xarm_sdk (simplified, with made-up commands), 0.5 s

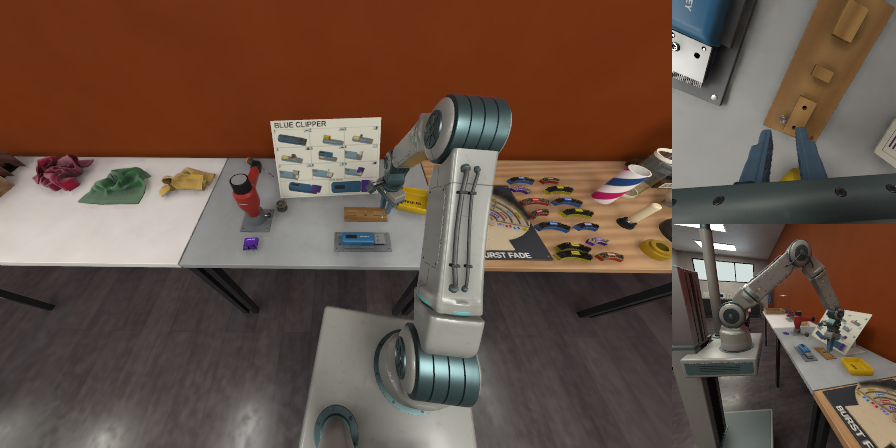R 587 62 59, 1 0 -100, 79 62 0, 23. Base. Camera -5 162 730, 58 9 -81, 16 -99 0
arm.set_servo_cartesian([586.6, 62.1, 59.1, 179.8, 0.5, 128.1])
arm.set_gripper_position(175)
base.move(0.0, 0.0, 0.0)

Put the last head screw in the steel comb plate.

arm.set_servo_cartesian([586.9, 62.5, 27.5, 179.9, 0.5, 128.1])
